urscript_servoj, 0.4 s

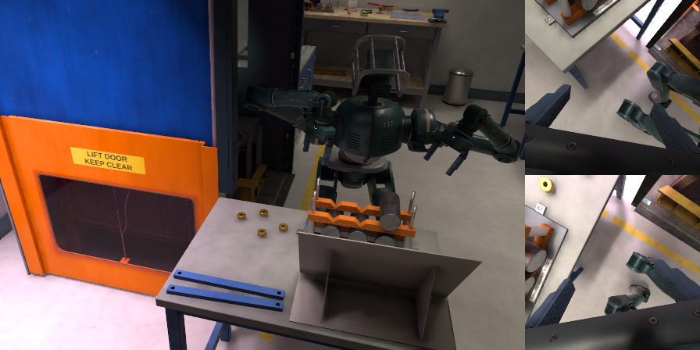R joints 137 53 -102 120 120 -102 120, 340 -222 909, 8 -11 -99, -82 -58 -1, 110. L joints 74 72 -32 129 116 -94 -1, 332 219 905, 23 -47 -85, -90 -44 0, 110. Torso joints 140. Base. Camera 1766 -274 1621, -87 -8 -49, -11 99 3
servoj([2.3873, 0.9260, -1.7832, 2.0949, 2.0913, -1.7844, 2.0967]) # right
rq_move(0) # right
servoj([1.2848, 1.2534, -0.5537, 2.2478, 2.0298, -1.6399, -0.0186]) # left
rq_move(0) # left
set_torso([0.140])
set_base([0.000, 0.000, 0.0000])

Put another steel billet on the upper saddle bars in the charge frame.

servoj([1.2858, 1.2523, -0.5541, 2.2476, 2.0293, -1.6408, -0.0177]) # left
set_base([-0.029, -0.044, -0.0761])
